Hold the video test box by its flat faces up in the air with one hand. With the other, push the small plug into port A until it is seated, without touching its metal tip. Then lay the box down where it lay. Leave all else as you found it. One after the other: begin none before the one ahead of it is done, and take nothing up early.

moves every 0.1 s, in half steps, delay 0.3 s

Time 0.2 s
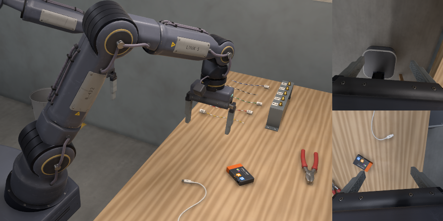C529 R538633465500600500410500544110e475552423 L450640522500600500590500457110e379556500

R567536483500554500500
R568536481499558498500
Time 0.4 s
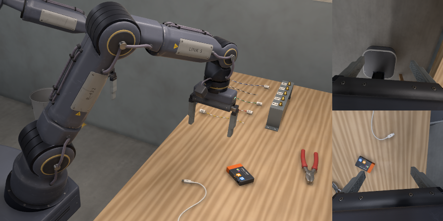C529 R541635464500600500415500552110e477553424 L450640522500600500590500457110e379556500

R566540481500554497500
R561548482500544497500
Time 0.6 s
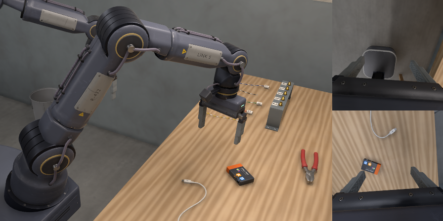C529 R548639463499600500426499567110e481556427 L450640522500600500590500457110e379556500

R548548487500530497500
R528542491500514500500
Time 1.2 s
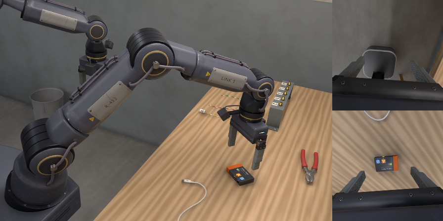C529 R566654458499600500460500591110e495568435 L450640522500600500590500457110e379556500

hold
hold
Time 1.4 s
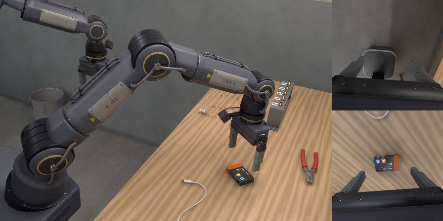C529 R566654458500600500460500592110e496569435 L450640522500600500590500457110e379556500

R496496498
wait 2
R497500500500500500495
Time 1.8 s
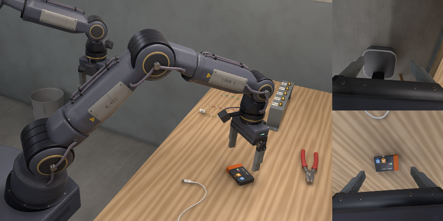C529 R566654458500600500460500591110e496569435 L450640522500600500590500457110e379556500

R497510500
R498522497502500499485
R498542497
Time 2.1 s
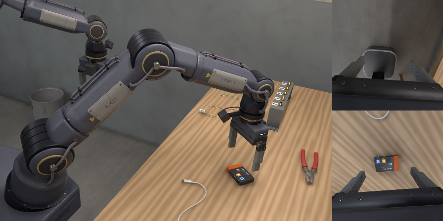C529 R566654458500600500460500591110e496568435 L450640522500600500590500457110e379556500

R499554496500500500481
R499552496
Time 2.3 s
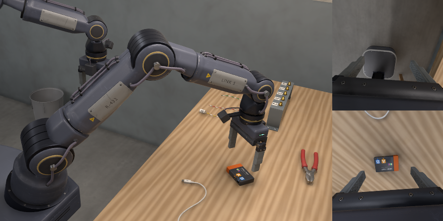C529 R566655458500600500460500591110e496569435 L450640522500600500590500457110e379556500

R498542497
R496528498
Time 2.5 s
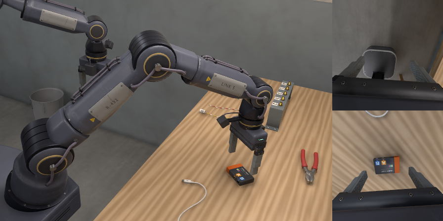C529 R566660458500600500460500591095e497570435 L450640522500600500590500457110e379556500

R497514500
hold
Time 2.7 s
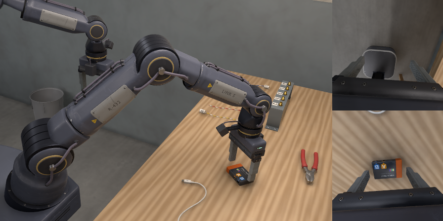C529 R566666458500600500460500591089e499572436 L450640522500600500590500457110e379556500

hold
R499498498502500499472
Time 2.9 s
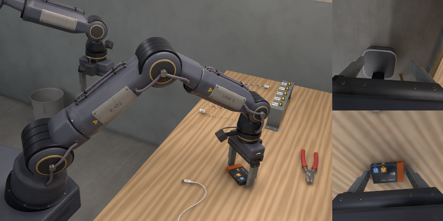C529 R566670457500600500460500591089e500573436 L450640522500600500590500457110e379556500

hold
hold
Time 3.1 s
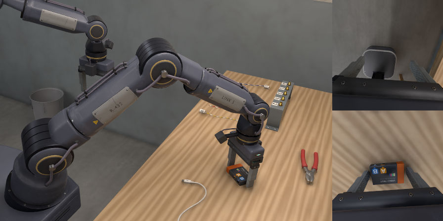C529 R566671458500600500460500591089e500574437 L450640522500600500590500457110e379556500

hold
hold
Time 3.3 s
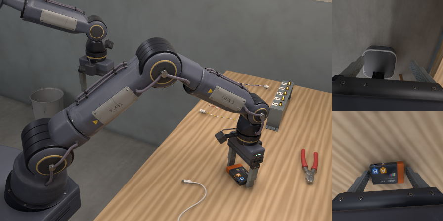C529 R566671457500600501460499591089e500574436 L450640522500600500590500457110e379556500

hold
hold
hold
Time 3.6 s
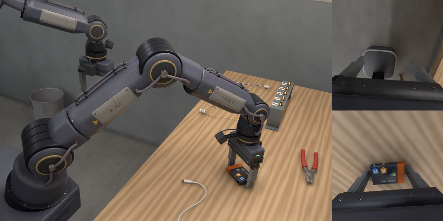C529 R566671457500600501460499591089e500574436 L450640522500600500590500457110e379556500

R497498500
hold
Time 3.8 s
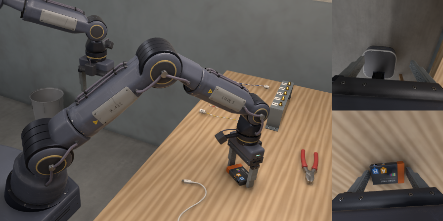C529 R566671457500600501460499591081e500574436 L450640522500600500590500457110e379556500

hold
hold
